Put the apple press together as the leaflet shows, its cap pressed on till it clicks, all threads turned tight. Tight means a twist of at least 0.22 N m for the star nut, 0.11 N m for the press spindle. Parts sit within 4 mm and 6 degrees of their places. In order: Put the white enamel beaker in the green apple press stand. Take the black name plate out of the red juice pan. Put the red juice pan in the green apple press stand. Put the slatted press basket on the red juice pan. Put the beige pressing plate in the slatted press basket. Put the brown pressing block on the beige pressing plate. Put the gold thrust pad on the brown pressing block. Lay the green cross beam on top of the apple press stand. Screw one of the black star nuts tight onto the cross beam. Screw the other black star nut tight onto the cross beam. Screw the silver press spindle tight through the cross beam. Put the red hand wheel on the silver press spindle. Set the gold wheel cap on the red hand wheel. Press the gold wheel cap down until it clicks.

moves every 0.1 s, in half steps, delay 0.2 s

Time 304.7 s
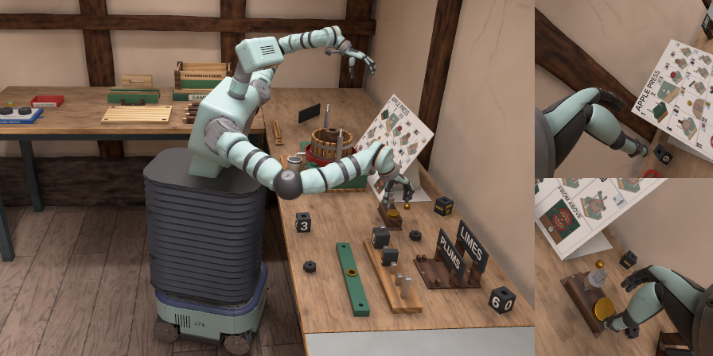C527 R610701609500600500594500534059t512504605i518575605m504575605e520674580 L599640759531594485415534541071t513503605i518419605m503419605e509631815

hold
hold
R498496499
R498494496 L494498498
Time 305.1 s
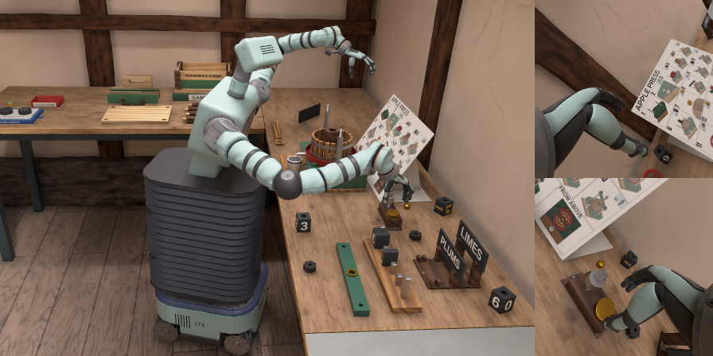C527 R610701609500600499594500534059t512504605i518575605m504575605e520674580 L599641759531594485415534541071t513503605i518419605m503419605e508631815

hold
hold
R497512500
R497526500502500501500
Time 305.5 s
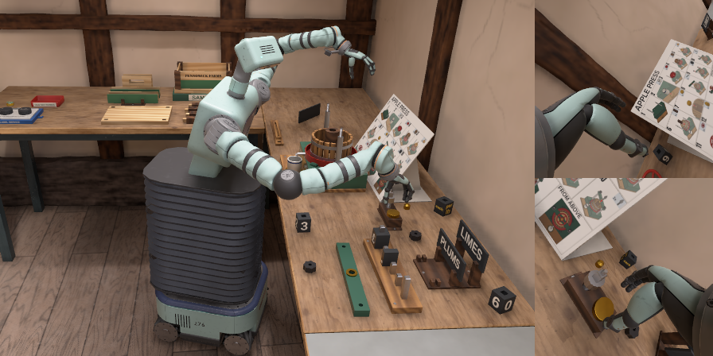C527 R610701609500600500594500534059t512504605i518575605m504575605e520674580 L599641758531594485415534541071t513503605i518419605m503419605e508631815

R498534499
R497538498
R497534500
R497524500
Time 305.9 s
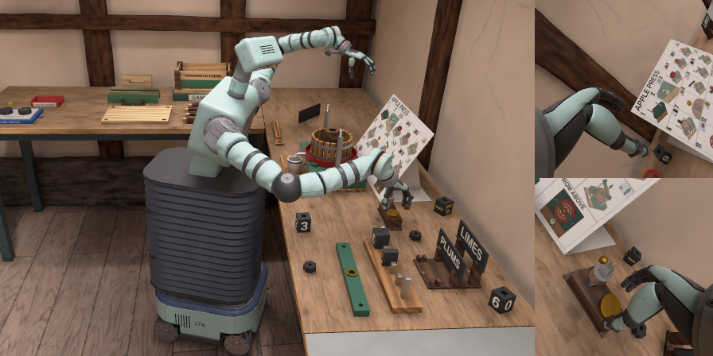C527 R610707608499600500594500534059t512504605i518575605m504575605e520677581 L599641758531594485415534541071t513503605i518419605m503419605e508631815

R497510500
hold
hold
hold
